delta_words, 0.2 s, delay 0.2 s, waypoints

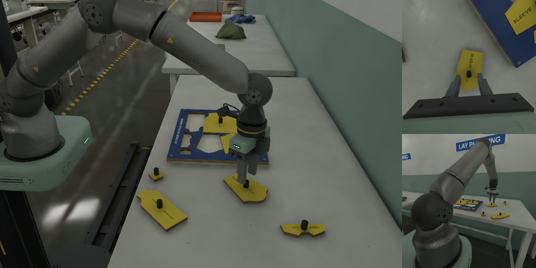R 115 489 663, 0 100 0, 64 1 77, 38. Base. Camera 541, 0 49 87, 100 0 0

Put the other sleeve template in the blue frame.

R down 25 ccw 1 B500500500
